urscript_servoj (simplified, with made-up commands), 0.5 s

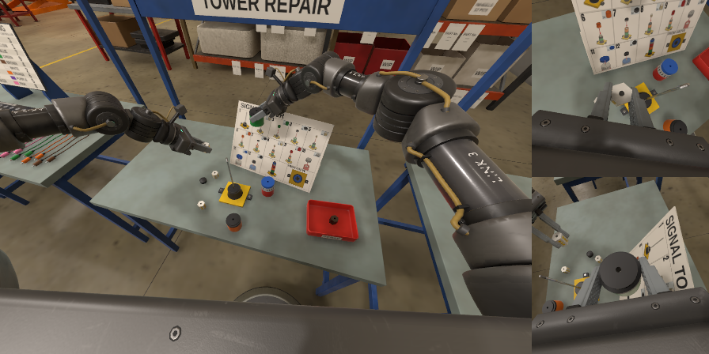R joints 95 3 -103 46 -34 34 77, 730 70 289, 17 75 -64, 97 -22 1, 55. L joints 98 54 -109 103 -33 4 88, 611 248 223, 41 -54 -73, -80 -60 0, 25. Torso joints 776. Base. Camera 126 4 666, 62 3 -78, 5 -100 0
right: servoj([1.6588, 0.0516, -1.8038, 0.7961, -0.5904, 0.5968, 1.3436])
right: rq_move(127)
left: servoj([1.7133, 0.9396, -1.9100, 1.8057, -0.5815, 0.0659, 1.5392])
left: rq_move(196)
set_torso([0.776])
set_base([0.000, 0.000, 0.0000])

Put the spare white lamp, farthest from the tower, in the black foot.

right: servoj([1.6602, 0.0514, -1.8037, 0.7958, -0.5912, 0.5974, 1.3443])
right: rq_move(149)
left: servoj([1.8089, 0.8641, -1.8984, 1.8638, -0.6400, 0.2536, 1.4562])
left: rq_move(254)
set_base([0.000, 0.000, 0.0004])
